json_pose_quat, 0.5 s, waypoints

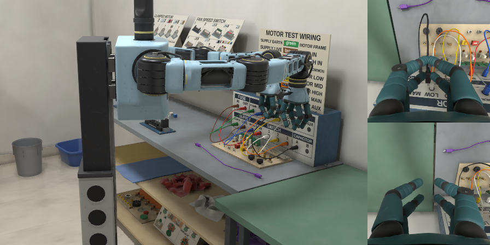R 569 7 1016, 0 0 -100, -41 91 0, 20, tips 18 -18 131, 19 18 131, -19 18 131, -19 -18 131. L 552 219 994, 3 -9 -100, -41 91 -9, 0, tips 19 4 129, 19 -6 130, -19 -12 131, -19 9 130. Base. Camera 12 -1404 1437, 12 95 -27, 99 -12 1
{"right": {"position": [0.569, 0.007, 1.016], "rotation": [0.001, -0.210, 0.978, -0.001], "gripper": 0.020, "thumb": [0.018, -0.018, 0.131], "index": [0.019, 0.018, 0.131], "middle": [-0.019, 0.018, 0.131], "ring": [-0.019, -0.018, 0.131]}, "left": {"position": [0.552, 0.219, 0.994], "rotation": [0.003, -0.212, 0.976, -0.045], "gripper": 0.000, "thumb": [0.019, 0.004, 0.129], "index": [0.019, -0.006, 0.130], "middle": [-0.019, -0.012, 0.131], "ring": [-0.019, 0.009, 0.130]}, "base": [0.000, 0.000, 0.000]}

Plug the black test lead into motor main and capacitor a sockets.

{"right": {"position": [0.569, 0.007, 1.017]}, "left": {"position": [0.610, 0.194, 0.957], "rotation": [0.015, -0.215, 0.974, -0.066], "thumb": [0.019, -0.018, 0.114], "index": [0.019, 0.029, 0.103], "middle": [-0.019, 0.026, 0.104], "ring": [-0.019, -0.027, 0.104]}}
